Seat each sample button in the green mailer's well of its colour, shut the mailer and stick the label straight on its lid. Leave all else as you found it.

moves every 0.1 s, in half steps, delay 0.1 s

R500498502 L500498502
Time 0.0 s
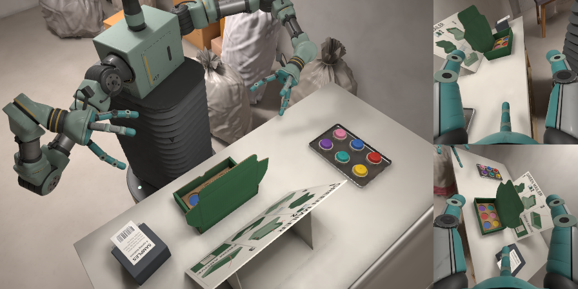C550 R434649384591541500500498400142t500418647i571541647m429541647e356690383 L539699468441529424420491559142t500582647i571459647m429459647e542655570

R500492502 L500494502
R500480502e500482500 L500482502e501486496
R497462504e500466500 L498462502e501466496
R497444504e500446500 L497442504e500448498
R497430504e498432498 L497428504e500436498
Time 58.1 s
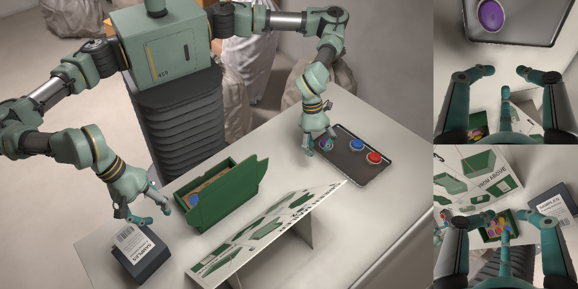C550 R454670343544588485417547530042t500471647i525515647m475514647e363631377 L574711419519594473594475477043t500529647i526485646m475485647e586645500

L649502549523508507500
L647502551523508507500
L642502552523508507500
L625502548519506506500
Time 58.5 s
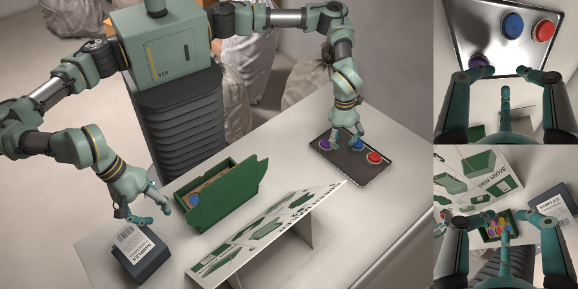C550 R454670343544588485417547530042t500471647i525515647m475514647e363631377 L597712427514598484594481470043t500529647i526485646m475485647e587644506

Re505504497 L600500541518506504500e498490479
L564498528e498488481
Le499492484
hold
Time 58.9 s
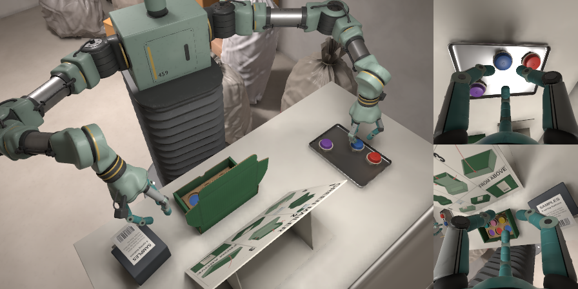C550 R454670343544588485417547530042t500471647i525515647m475514647e363631377 L612712433511599492593487466043t500529647i526485646m475485647e587642505

hold
L500496502
hold
L500500502
L500512502503500505500
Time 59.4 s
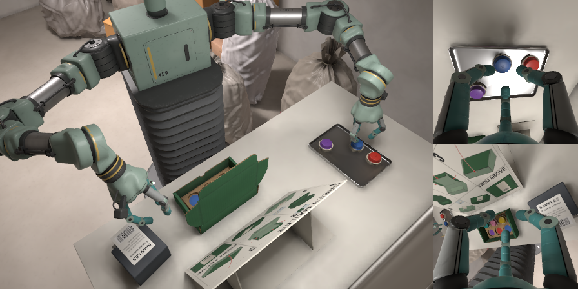C550 R454670343544588485417547530042t500471647i525515647m475514647e363631377 L613712433512599493593487466043t500529647i526485646m475485647e587642505

L500528502506500511500
L500542500509500516500
L502552502511498517500
L500550502507498514500
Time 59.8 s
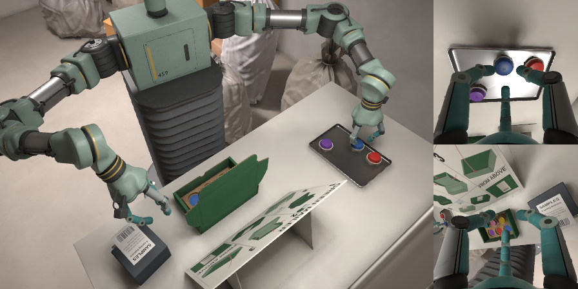C550 R454670343544588485417547530042t500471647i525515647m475514647e363631377 L614717433506600496594493466043t500529647i526485646m475485647e587643502

L500542502
L498526502501500504500
hold
hold
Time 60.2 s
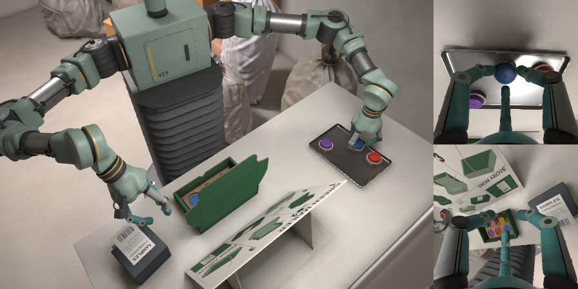C550 R454670343544588485417547530042t500471647i525515647m475514647e363631377 L614723433501600499594499466043t500529647i526485646m475485647e586647498

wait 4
L496496501
hold
hold
hold
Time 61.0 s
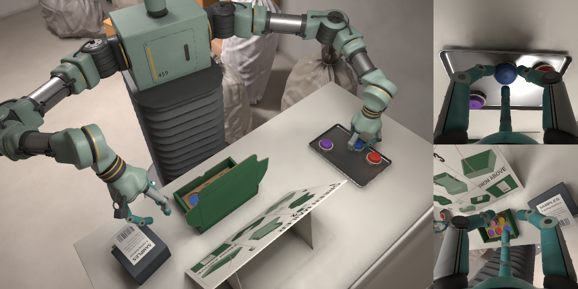C550 R454670343544588485417547530042t500471647i525515647m475514647e363631377 L613724433501600499594499466043t500529647i526485646m475485647e586647498

Lt500496500i497502500m503502500
Lt500495500m504503500
Lt500495500i497502500m504503500
Lt500495500i499500500m504503500
Lt500500499i501500500m504502500
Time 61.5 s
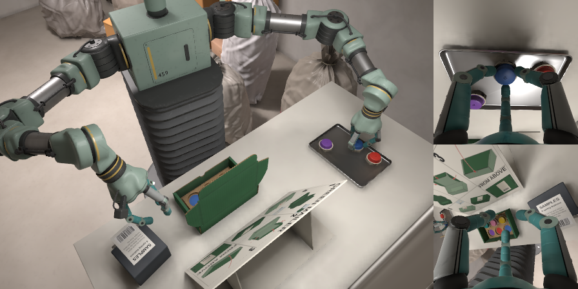C550 R454670343544588485417547530042t500471647i525515647m475514647e363631377 L613724433501600499594499466037t500526647i524486646m478487647e586647498

Lt500499500i499501500m501501500
Lt500494498i493505498m507504497
Lt500489496i487507495m511507494
Lt500491497i489506496m510506495
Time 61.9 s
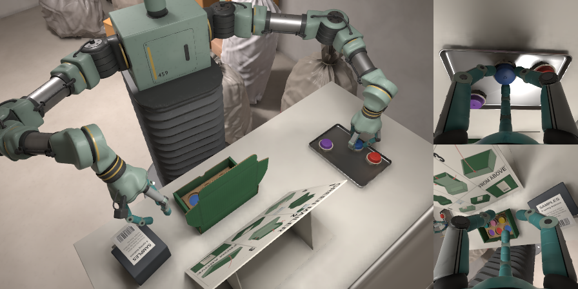C550 R454670343544588485417547530042t500471647i525515647m475514647e363631377 L613724433501600499594499466035t500525647i524486647m479488647e586647498

Lt500491496i489506495m511506495
L496492499i489507495
L496472501t500491496
L494446499i488507495m511507495
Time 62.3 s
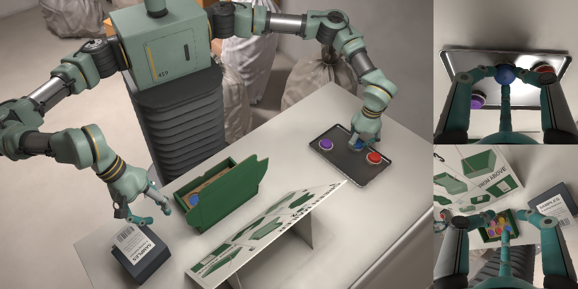C550 R454670343544588485417547530042t500471647i525515647m475514647e363631377 L613724433501600499594499466032t500523646i523487646m481489646e586647498

L478418496496502497500t500490497
L455404491493504494500t500490496m512507494
L419420479488508491500
L388446470482512490500i487508494
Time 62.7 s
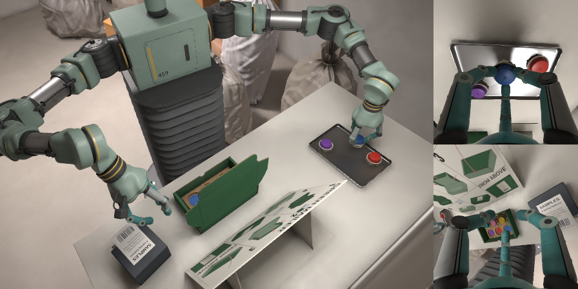C550 R454670343544588485417547530042t500471647i525515647m475514647e363631377 L611714432502600497594497465032t500523646i523487646m481489646e586643500

L365472464478514487500t500489496m513508494
L355484462476516487500i486508494
L351490461474518486500
L349490460476518487500t500489495i486509493m514508493e499502484
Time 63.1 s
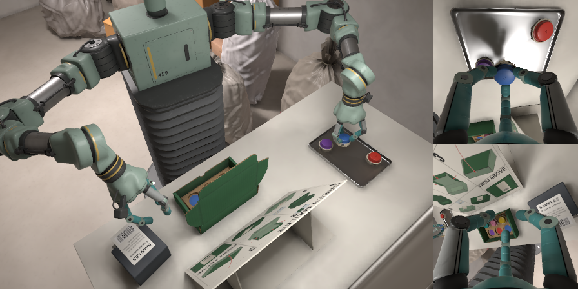C550 R454670343544588485417547530042t500471647i525515647m475514647e363631377 L593708427508599487591487460032t500523646i523487646m481489646e587641505

L349490460476520487500t500488495i485509493
L349490460479520485500
L350492463482520486500m515509493
L350494463484522487500
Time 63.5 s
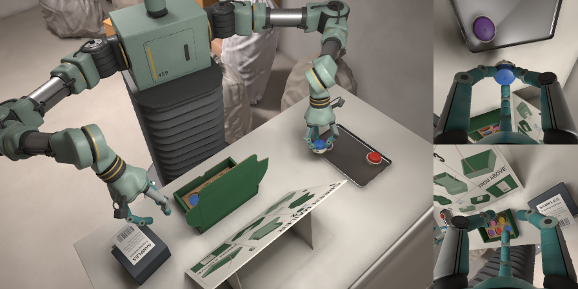C550 R454670343544588485417547530042t500471647i525515647m475514647e363631377 L571706420514595474585475454032t500523646i523487646m481489646e586641502

L350494463488522487500
L351494461490524490500e468498377
Re504494499 L351494459494524491500e459490365
L353494459498526491500
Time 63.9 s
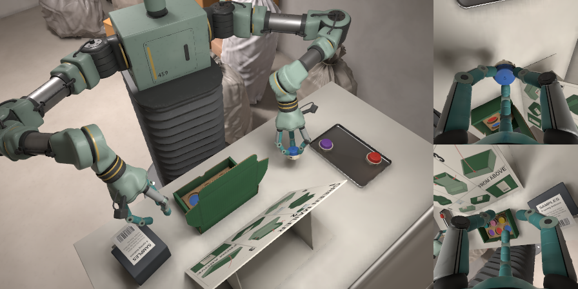C550 R454670343544588485417547530042t500471647i525515647m475514647e364631377 L548706414517592465577465446032t500523646i523487646m481489646e584642487

L354494457504526493500
L354496455509528496500
L355498451515528499500
L358498448518528502500
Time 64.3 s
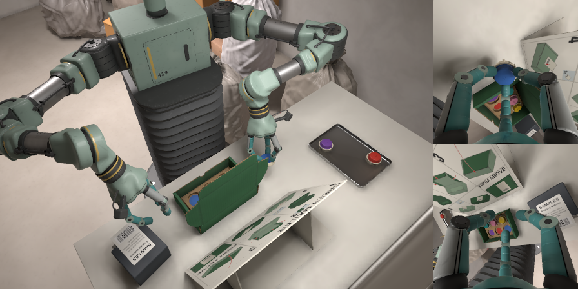C550 R454670343544588485417547530042t500471647i525515647m475514647e363630377 L526705407516592463567462436032t500523646i523487646m481489646e575640465

L358498446522528504500
L361498442525526507500
L362498439528526512500
L364500435532526515500
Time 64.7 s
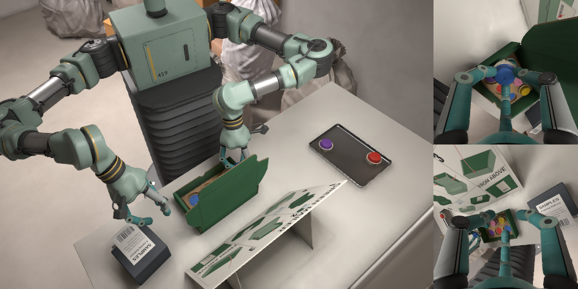C550 R454670342544588485417547530042t500471647i525515647m475514647e363630377 L504706398510595472557471423032t500523646i523487646m481489646e560639445

L365500433533524517500
L371500434531522517500
L387500444527518516500
L411498455521514515500
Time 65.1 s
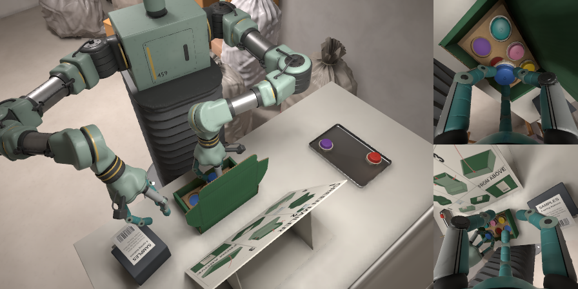C550 R454670342545588485417547530042t500471647i525515647m475514647e363630377 L482706388501599488548489413032t500523646i523487646m481489646e542641431

L443498472514510511500
L468498485
hold
hold
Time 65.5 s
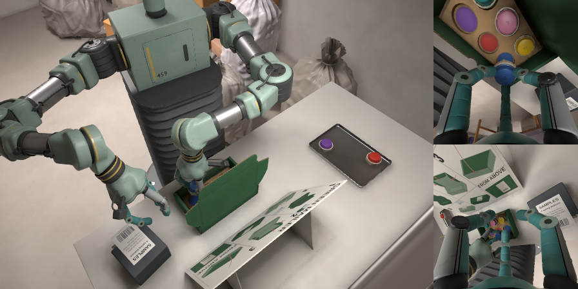C550 R454670342545588485417547530042t500471647i525515647m475514647e363630377 L471706382494600499543501410032t500523646i523487646m481489646e531643425

hold
hold
hold
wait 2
L503496505
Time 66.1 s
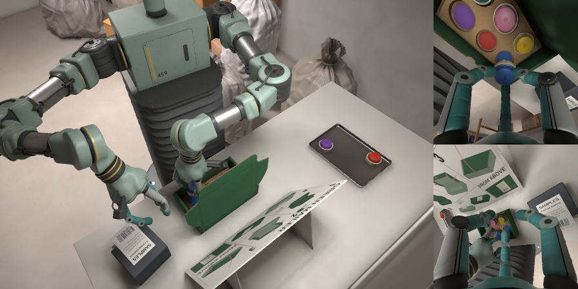C550 R454670342545588485417547530042t500471647i525515647m475514647e363630377 L470707382493600499542502409032t500523646i523487646m481489646e530643425

hold
hold
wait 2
L501522504500500498500
L499546504
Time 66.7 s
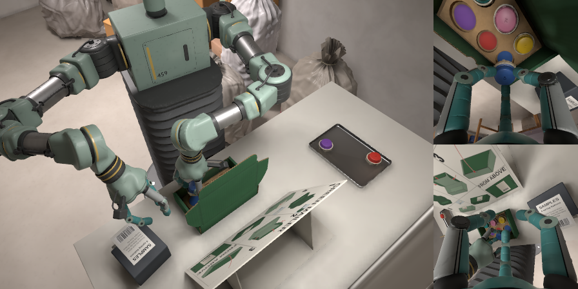C550 R454670343545588485417547530042t500471647i525515647m475514647e363630377 L470706382493600499542502409032t500523646i523487646m481489646e531643425

L499566504
L499570504
L499560504
L499548504
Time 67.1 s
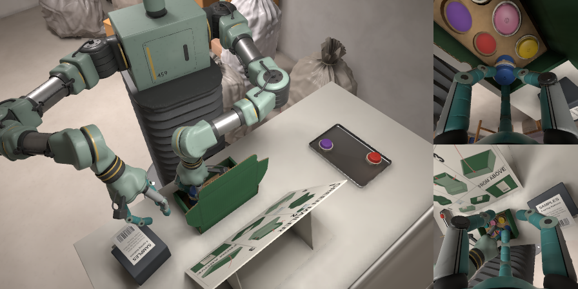C550 R454670342545588485417547530042t500471647i525515647m475514647e363630377 L470715382494600499542502409032t500523646i523487646m481489646e530648425

L499536504
L501528504
L501520504
hold
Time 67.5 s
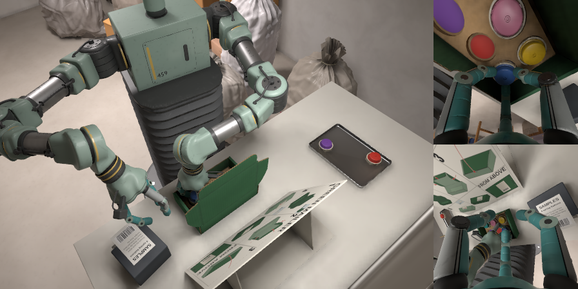C550 R454670343545588485417547530042t500471647i525515647m475514647e363630377 L470721382494600499542501409032t500523646i522487645m480489646e529652425

hold
Lm517507492
L503512505500498500500t500487494i488508496
hold
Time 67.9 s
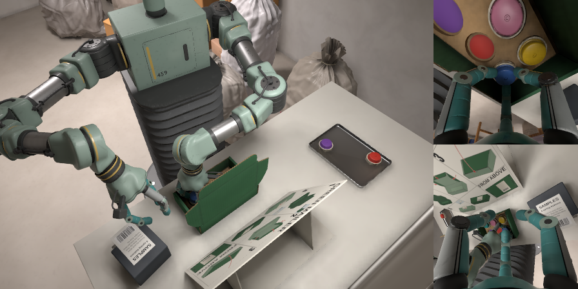C550 R454670343545588485417547530042t500471647i525515647m475514647e364630377 L470722382495600499542501409031t500524646i521488643m479490646e529652425

hold
hold
L505494505
L505474505i489508498
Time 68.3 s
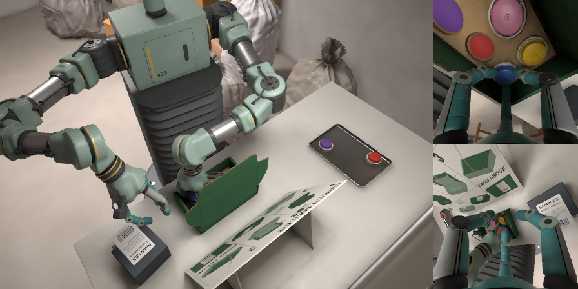C550 R454670343545588485417547530042t500471647i525515647m475514647e364630377 L470722382495600499543501410031t500524646i521488643m480489646e528652425

L505450503
L505428503i486509495
L503420505i483509493m514509493
L503428505
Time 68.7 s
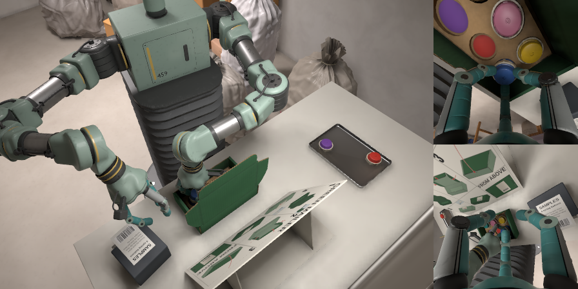C550 R454670342545588485417547530042t500471647i525515647m475514647e363630377 L470717382495600499543501410032t500523645i524487647m482488646e530649425

L501448504
L502468502
L502482502
hold
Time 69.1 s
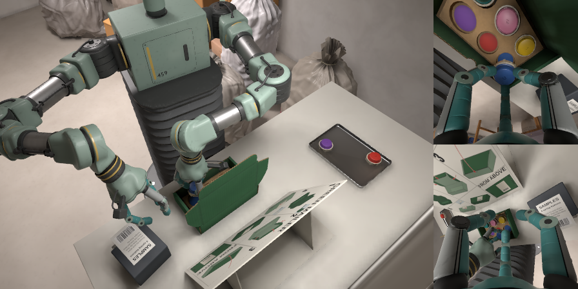C550 R454670343545588485417547530042t500471647i525515647m475514647e363630377 L471708383495600499543501410032t500523645i523487646m482488646e530643425

hold
hold
hold
L498520502
L496542501t500488495i483508492
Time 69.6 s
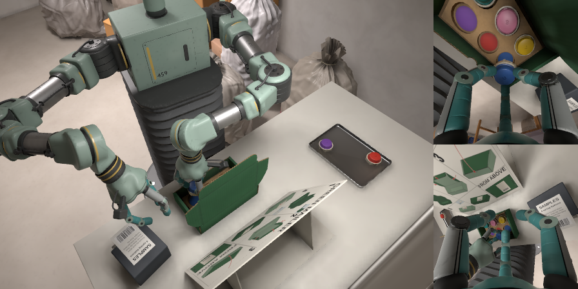C550 R454670343545588485417547530042t500471647i525515647m475514647e363630377 L471707382495600499543501410032t500523645i523487646m482488646e530642425

L494564501500500502500
L494568499
L496558501
L498546502
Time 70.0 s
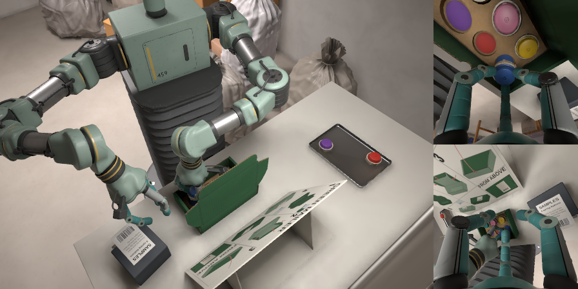C550 R454670342545588485417547530042t500471647i525515647m475514647e363630377 L470715382494600499543502410032t500523646i523487646m481488646e530648425

L500534502
L502528502
L501518504
L501510504
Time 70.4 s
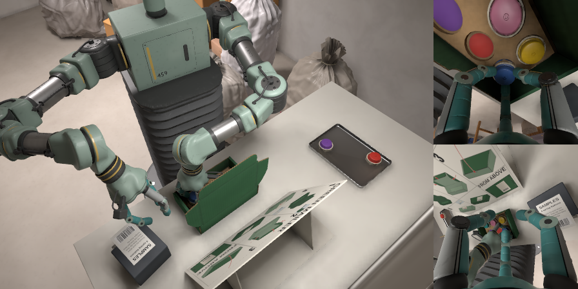C550 R454670343545588485417547530042t500471647i525515647m475514647e363630377 L469721382494600499543502410032t500523646i523487646m481488646e529652425

hold
hold
hold
Lt500494498i491504497m508505497
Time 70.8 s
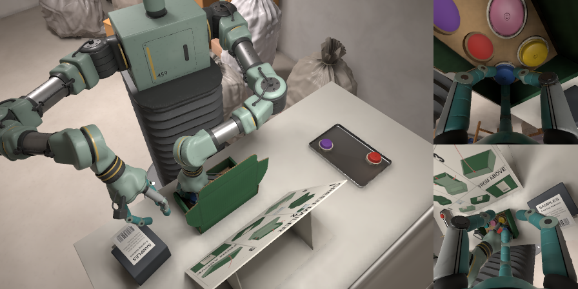C550 R454670343545588485417547530042t500471647i525515647m475514647e363630377 L469723382494600499543501410032t500523646i523487646m481489646e529653425

Lt500499500i500500501m501500500
Lt500501500i501499500m499499500
Lt500503500i503499500m498499500
Lm498499499
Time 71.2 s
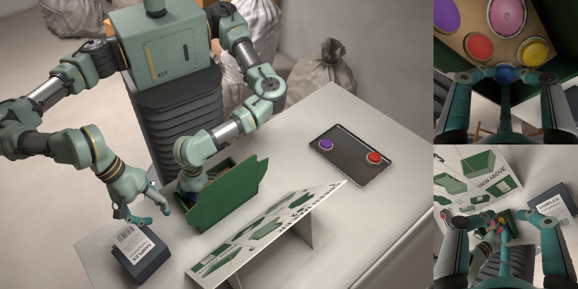C550 R454670343545588485417547530042t500471647i525515647m475514647e363630377 L469723382494600499543501410035t500524646i524486647m479488647e529653425

Li502499500
Lt500501500m497498500
Lt500502500i499500500
L502484502t500502500i499500500m497499500
L502462502t500502500m498499500
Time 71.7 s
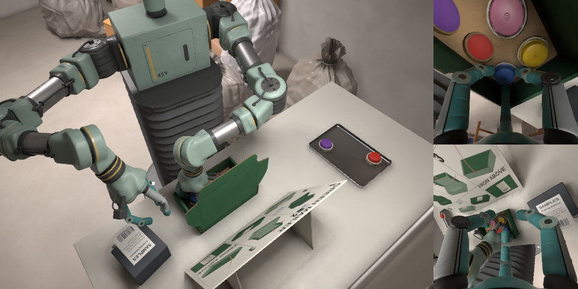C550 R454670343545588485417547530042t500471647i525515647m475514647e363630377 L469723382494600499543501410041t500527646i525485646m476486646e529653425

L511434508496502499500
L524410521493504496500i501500500
L548414545486510491500
L576436569477516485500
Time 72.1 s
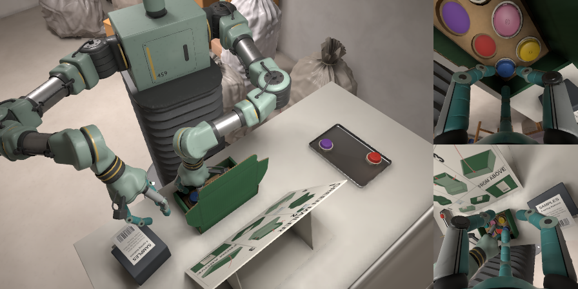C550 R454670342545588485417547530042t500471647i525515647m475514647e363630377 L471714383495600497542499409043t500529646i525485646m474485646e531648425

L599466584472520480500
L614488589470522479500
L623498585472524478500
L629502578474524478500
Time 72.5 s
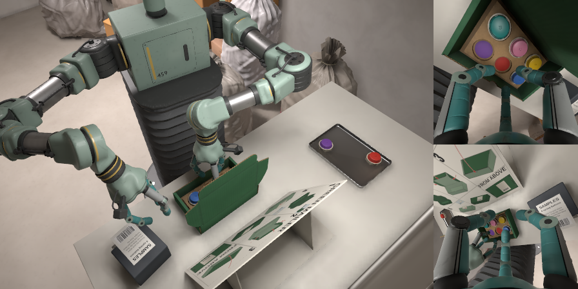C550 R454670343545588485417547530042t500471647i525515647m475514647e363630377 L486708394504598482532482407043t500529646i526485646m474485646e545639433

L635504569478524477500
L637504559482524478500
L641506550486524479500
L644506544490524480500
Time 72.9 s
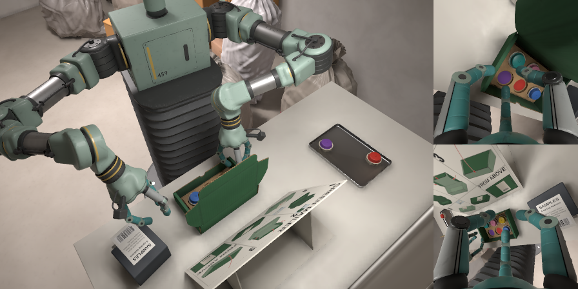C550 R454670343545588485417547530042t500471647i525515647m475514647e363630377 L507709404512594469516467407043t500529646i526485646m474485646e561635446

L645506538493522482500
L646506533495522483500
L648506527499520484500
L648506523501520484500
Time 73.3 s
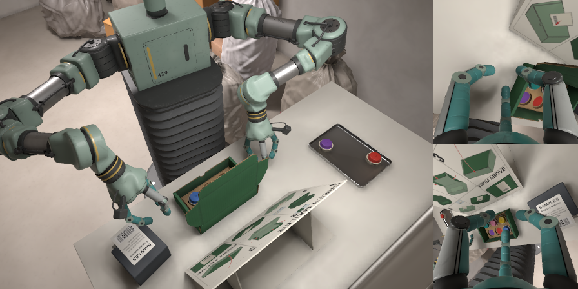C550 R454670343545588485417547530042t500471647i525515647m475514647e363630377 L530710409516592464502463407043t500529646i526485646m474485646e574634464

L649506521505520487500e542494611
L649506519506520489500
L650504517508520489500
L650504515510518490500
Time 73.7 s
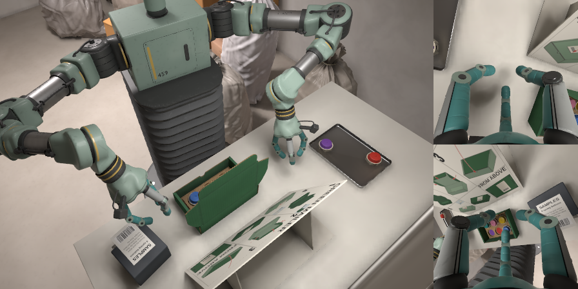C550 R454670343545588485417547530042t500471647i525515647m475514647e363631377 L553712412519591464489465407043t500529646i526485646m474485646e582633483

L649502513512518492500
L649502513516518493500
L649500513517518495500
L651498513517518495500e501490515
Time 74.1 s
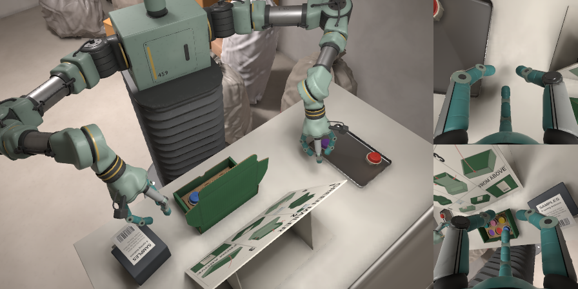C550 R454670343545588485417547530042t500471647i525515647m475514647e363631377 L576712413519593469479473406043t500529646i526485646m474485646e585633494

L651498513519518496500e498492498
L650496515521516498500
L648494514523516499500
L646494516522516501500
